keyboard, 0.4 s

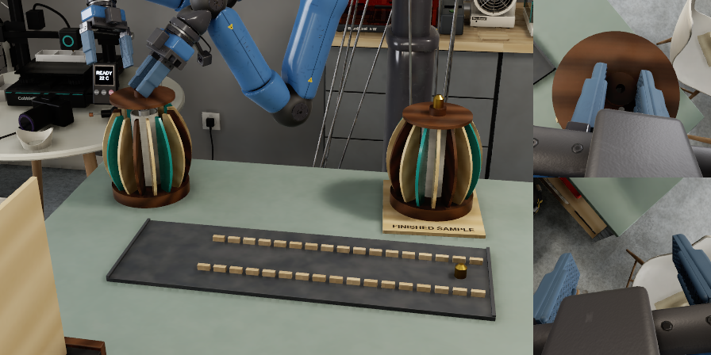R -377 521 1727, 14 85 -51, -66 -31 -69, 94. L -265 498 1467, -63 69 -37, -51 0 86, 31. Base. Camera 1593, -1 43 90, 100 2 0

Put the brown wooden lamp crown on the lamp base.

L> d1 f6 x31
